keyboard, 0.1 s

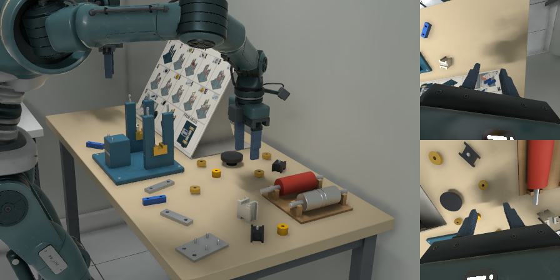R 94 494 1249, 0 100 0, 47 0 -88, 58. L -300 419 1686, -1 100 -1, -7 1 100, 44. Base. Camera 576, 0 35 94, 100 -1 0

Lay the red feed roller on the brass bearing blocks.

R> d11 r2 s9
